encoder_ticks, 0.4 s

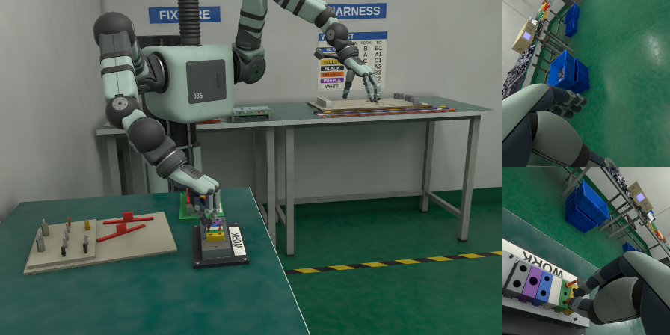R joints 122 30 -10 78 -32 -16 -48, 596 -350 68, 7 5 -100, 85 52 8, 0, tips 13 33 104, 14 46 105, 5 37 58, -8 34 51. L joints 157 -15 -38 121 -40 -6 -5, 481 289 236, 0 0 -100, -100 0 0, 81, tips 13 10 103, 18 -89 104, 3 -89 105, -11 -90 102. Torso joints 687. Base. Camera 1299 -836 416, -73 63 -27, 66 75 -3
3442,2390,1932,2935,1689,1861,1502,0,13,33,104,14,46,105,5,37,58,-8,34,51,3835,1882,1610,3421,1594,1977,1989,81,13,10,103,18,-89,104,3,-89,105,-11,-90,102,687,0,0,2048

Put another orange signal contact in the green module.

3427,2392,1937,2928,1687,1867,1500,0,13,34,104,14,45,105,5,37,58,-8,34,52,3835,1882,1610,3421,1594,1977,1989,81,13,10,103,18,-89,104,3,-89,105,-11,-90,102,687,0,0,2048
